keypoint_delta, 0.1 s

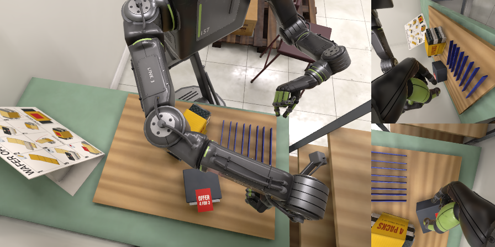R 157 596 69, -55 67 50, 46 75 -48, 26, tips 15 19 124, 15 75 125, 6 43 74, -10 40 66, -21 39 59. L 319 629 289, -18 57 -80, 98 1 -21, 0, tips 15 -36 124, 16 -58 126, 6 -44 75, -10 -40 66, -21 -39 59. Base. Camera 797, -2 93 37, 100 2 0

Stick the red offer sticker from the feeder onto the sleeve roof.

R443521452539505529522497524t500502500i500494500m500500499r500500499l500500499 L500500500504500498495500500t500500500i500500500m500500500r500500500l500500500 B500500500
